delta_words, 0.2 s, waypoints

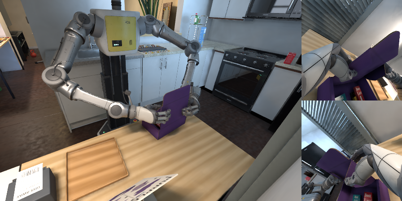R 88 407 566, 77 18 62, 63 0 -78, 52, tips 12 10 134, 25 78 135, 6 78 135, -11 79 132. L 215 467 646, -84 17 -52, -53 1 85, 3, tips 15 -30 134, 24 -49 134, 5 -50 134, -11 -50 131. Base. Camera 1397, 3 53 85, 100 -5 0

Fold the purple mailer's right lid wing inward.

R right 10 near 2 tipaway 0 close 6t500502500i500495500m500495500r500494500 L left 3 down 9 away 1 tipaway 0 close 3t503470489i496514493m500507496r500503499 B500500500
